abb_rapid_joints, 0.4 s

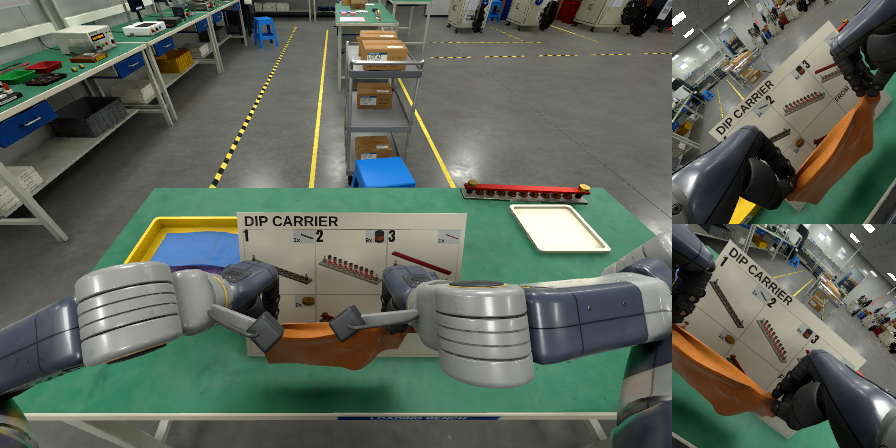R joints 34 84 -77 138 55 -106 90, 348 -87 196, 5 2 -100, 100 6 5, 0, tips 16 32 125, 23 46 124, 3 47 125, -13 47 122, -28 49 109. L joints 49 69 -70 140 55 -97 60, 350 103 198, 3 -8 -100, -95 30 -5, 0, tips 16 -32 123, 21 -44 123, 5 -45 124, -12 -47 122, -28 -49 109. Torso joints 526. Base. Head 0 43. Camera 115 0 613, 73 0 -68, 0 -100 0
T_ROB_R: MoveAbsJ [33.6,83.9,-76.7,138.1,54.7,-106.3,90.2], vmax, fine, tool0;
T_ROB_R: g_MoveTo 0.0;
T_ROB_R: Set_thumb [16.2,31.6,124.8];
T_ROB_R: Set_index [22.7,45.9,124.2];
T_ROB_R: Set_middle [3.4,46.8,125.1];
T_ROB_R: Set_ring [-12.7,47.3,121.7];
T_ROB_R: Set_little [-28.0,49.2,109.4];
T_ROB_L: MoveAbsJ [49.2,69.5,-69.7,139.9,55.5,-97.3,59.6], vmax, fine, tool0;
T_ROB_L: g_MoveTo 0.0;
T_ROB_L: Set_thumb [15.9,-31.5,123.4];
T_ROB_L: Set_index [20.7,-44.0,123.4];
T_ROB_L: Set_middle [4.8,-44.5,124.2];
T_ROB_L: Set_ring [-12.5,-46.9,121.5];
T_ROB_L: Set_little [-28.0,-48.9,108.7];
Set_torso [526.5];
Set_base [0.0,0.0,0.0];
Set_head [0.0,42.9];

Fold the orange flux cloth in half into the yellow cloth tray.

T_ROB_R: MoveAbsJ [33.7,83.9,-76.7,138.2,54.7,-106.3,90.1], vmax, fine, tool0;
T_ROB_R: Set_thumb [17.0,51.8,118.3];
T_ROB_R: Set_index [20.0,37.7,120.7];
T_ROB_R: Set_middle [4.5,42.1,122.8];
T_ROB_R: Set_ring [-12.6,47.9,121.7];
T_ROB_R: Set_little [-27.9,49.1,109.4];
T_ROB_L: MoveAbsJ [49.1,69.5,-69.7,139.9,55.5,-97.3,59.7], vmax, fine, tool0;
T_ROB_L: Set_thumb [16.5,-43.3,120.1];
T_ROB_L: Set_index [19.5,-38.0,121.1];
T_ROB_L: Set_middle [4.9,-42.2,122.9];
T_ROB_L: Set_ring [-12.5,-46.8,121.6];
Set_base [-5.5,124.7,0.0];
Set_head [0.1,43.0];
